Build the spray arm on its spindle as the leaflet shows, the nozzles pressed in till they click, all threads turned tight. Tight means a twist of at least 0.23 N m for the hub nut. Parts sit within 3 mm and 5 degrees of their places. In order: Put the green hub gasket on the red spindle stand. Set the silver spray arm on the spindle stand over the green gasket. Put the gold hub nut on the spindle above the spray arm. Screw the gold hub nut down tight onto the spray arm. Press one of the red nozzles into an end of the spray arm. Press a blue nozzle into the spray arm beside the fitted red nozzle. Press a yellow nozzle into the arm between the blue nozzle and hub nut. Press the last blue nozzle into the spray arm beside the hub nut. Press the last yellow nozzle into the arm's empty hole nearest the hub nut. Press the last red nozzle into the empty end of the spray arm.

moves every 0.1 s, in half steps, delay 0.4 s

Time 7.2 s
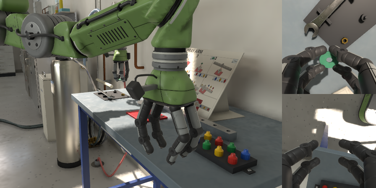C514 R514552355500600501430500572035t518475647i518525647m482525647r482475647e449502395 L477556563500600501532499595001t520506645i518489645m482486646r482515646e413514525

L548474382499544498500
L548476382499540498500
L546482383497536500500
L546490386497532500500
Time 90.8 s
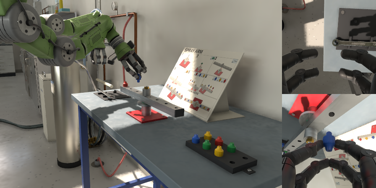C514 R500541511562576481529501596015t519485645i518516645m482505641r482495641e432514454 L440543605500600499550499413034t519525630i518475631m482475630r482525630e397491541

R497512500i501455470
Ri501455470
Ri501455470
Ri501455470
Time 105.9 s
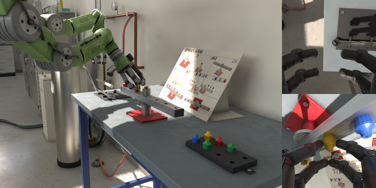C514 R500554510562577482528500596021t519483645i518520646m482507642r482492642e431518451 L440543605500600499550499413034t519525630i518475631m482475630r482525630e397490541

R548476409r500495502
R557494397r500497501
R558504392
R554508394m500501500
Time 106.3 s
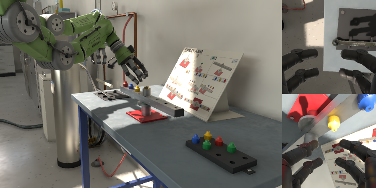C514 R502544505562577483527500596035t519475646i518526646m482521645r482479645e432517450 L440543605500600499550499413034t519525630i518475631m482475630r482525630e397490541

R554512394e500514446 Le501502502
R554516394
R552516394
R552518394
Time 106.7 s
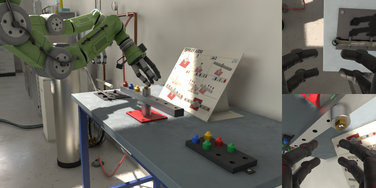C514 R514543483562577483527499596035t519475647i518525647m482524647r482475646e433522437 L440543605500600499550499413034t519525630i518475631m482475630r482525630e397490541

R553518393
R553520393
R550528395
R548534399
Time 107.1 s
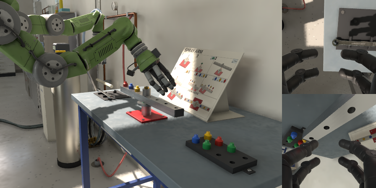C514 R526546461562577483527500596035t519475647i518525647m482525647r482475647e433525426 L440543605500600499550499413034t519525630i518475631m482475630r482525630e397491542

R544544404
R538548413
R526552437
R515552462
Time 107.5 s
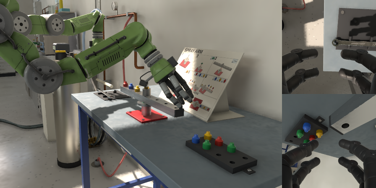C514 R538552438561577483527500596035t519475647i518525647m482525647r482475647e433528418 L440543605500600499550499413034t519525630i518475631m482475630r482525630e397491542

R507544483
R501532494
R497516500
hold
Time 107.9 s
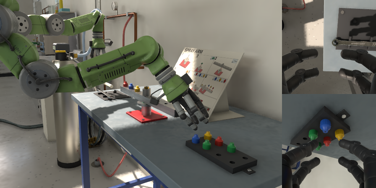C514 R545563422562577483527500596035t519475647i518525647m482525647r482475647e433530413 L440543605500600499550499413034t519525630i518475631m482475630r482525630e397491542

hold
hold
hold
hold
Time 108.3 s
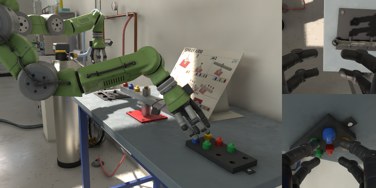C514 R546569421562577482528500596035t519475647i518525647m482525647r482475647e433531412 L440543605500600499550499413034t519525630i518475631m482475630r482525630e397491542

R500500500
R498500501
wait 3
R499510498t500505500i500494500m500494500r500505500
R496520498t500511500i500488500m500489500r500511500
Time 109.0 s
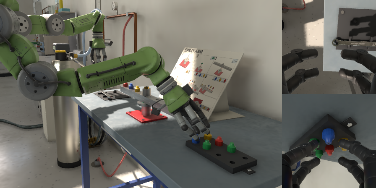C514 R546569421562577482528500596035t519475647i518525647m482525647r482475647e433531412 L440543605500600499550499413034t519525630i518475631m482475630r482525630e397491542

R496516498t500509500i500491500m500491500r500509500
R499508498t500509497i500486495m500487496r500513496
Rt500520491i500470485m500472486r500528486
Rt500531482i500457471m500460473r500540473
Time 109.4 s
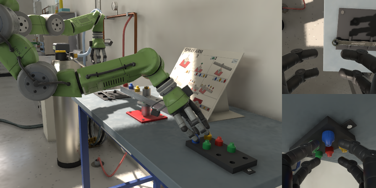C514 R545571421562577482528500596030t519477647i518523647m482523647r482477647e433531412 L440543605500600499550499413034t519525630i518475631m482475630r482525630e397491542

Rt500532480i500456469m500466475r500534475
Rt500533480i500455468m500467476
R499490498i500455469m500468477r500532477
R499478498t500532481
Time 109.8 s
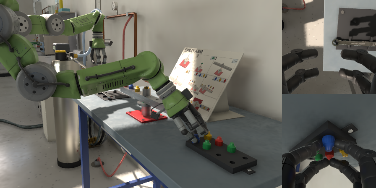C514 R545572421562577482528500596016t519484646i518516646m482505642r482494642e432531412 L440543605500600499550499413034t519525630i518475631m482475630r482525630e397491542

R499462498i500454468
R497452502
R490436517
R484422536
